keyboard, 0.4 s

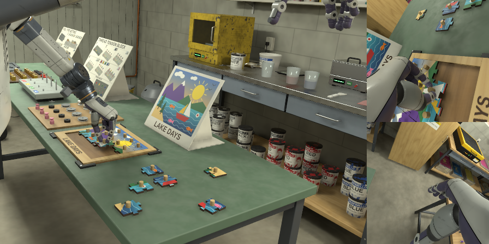R 206 9 629, 0 100 0, 97 0 26, 96, tips 15 -12 123, 21 106 124, 4 106 125, -13 107 122, -28 104 102. L -230 440 1120, 1 100 0, -99 0 15, 0, tips 15 -37 124, 16 -59 125, 7 -45 63, -10 -43 56, -22 -42 51. Camera 478, 2 31 95, 100 -7 0

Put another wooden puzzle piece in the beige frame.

L> f1
